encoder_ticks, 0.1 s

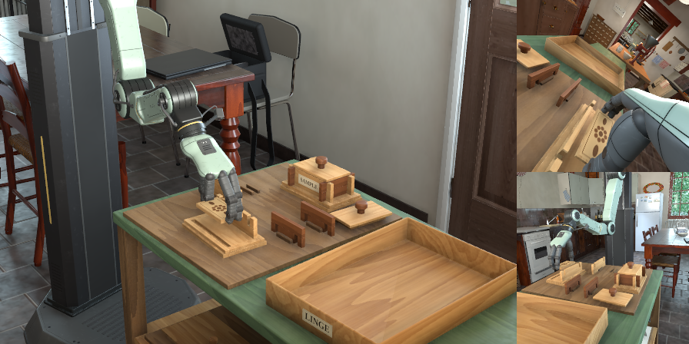R joints 26 15 99 6 -75 -8, 627 -228 92, 3 0 -100, 95 -31 3, 103, tips 19 -4 148, 31 118 150, 8 118 150, -14 51 67. Torso joints 668. Base. Camera 1750 -1532 913, -56 73 -39, 79 61 0
2348,2213,3173,2111,1192,1961,103,19,-4,148,31,118,150,8,118,150,-14,51,67,668,0,0,2048

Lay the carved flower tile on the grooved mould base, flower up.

2347,2211,3171,2110,1197,1960,88,19,8,150,30,113,151,8,113,150,-14,51,67,668,0,0,2048
